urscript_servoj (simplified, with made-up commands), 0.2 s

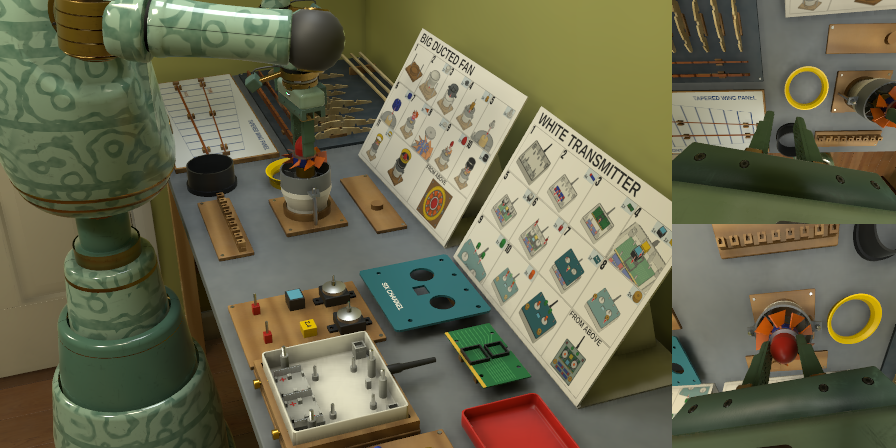R joints 87 22 -106 107 -127 90 52, 379 -64 145, -1 -1 -100, -14 99 -1, 34. L joints 91 40 -102 115 111 -94 91, 392 150 196, 0 -1 -100, -24 -97 1, 28. Torso joints 446. Base. Camera 1 -1579 859, 24 84 -49, 95 -29 -3
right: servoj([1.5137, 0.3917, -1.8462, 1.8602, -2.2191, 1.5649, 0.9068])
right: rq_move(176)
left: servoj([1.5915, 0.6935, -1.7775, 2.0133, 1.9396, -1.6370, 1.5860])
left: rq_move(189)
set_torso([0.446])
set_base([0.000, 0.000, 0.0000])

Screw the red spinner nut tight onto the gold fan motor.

right: servoj([1.4480, 0.4078, -1.7744, 1.8630, -2.2997, 1.6409, 1.3625])
right: rq_move(189)
left: servoj([1.5916, 0.6927, -1.7776, 2.0122, 1.9399, -1.6372, 1.5858])
set_base([0.000, 0.000, -0.0001])
